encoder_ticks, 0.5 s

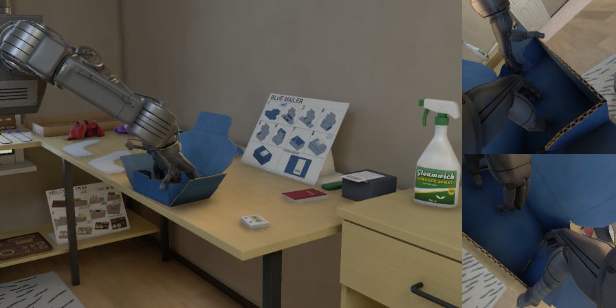R joints 52 28 -81 92 34 -80 59, 491 -98 39, -26 -20 -94, 96 6 -28, 81, tips 12 -20 97, 17 99 98, 6 105 95, -12 98 98, -24 95 80. L joints 82 19 -133 72 -25 20 100, 514 46 16, 1 0 -100, -15 99 0, 44, tips 12 -11 104, 18 -65 105, 3 -70 105, -10 -67 102, -23 -67 91. Torso joints 796. Base. Camera -225 -1433 478, 55 81 -21, 83 -56 0
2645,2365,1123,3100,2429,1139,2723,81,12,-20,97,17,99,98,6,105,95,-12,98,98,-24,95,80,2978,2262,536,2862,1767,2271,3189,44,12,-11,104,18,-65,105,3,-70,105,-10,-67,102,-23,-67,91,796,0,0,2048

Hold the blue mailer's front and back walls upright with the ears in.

2644,2365,1118,3093,2427,1144,2726,81,12,-18,98,17,99,98,3,102,97,-10,98,97,-24,95,81,3150,2314,480,3006,1779,2277,3254,26,13,-22,103,18,-57,104,3,-60,104,-10,-59,102,-24,-61,92,795,0,0,2048
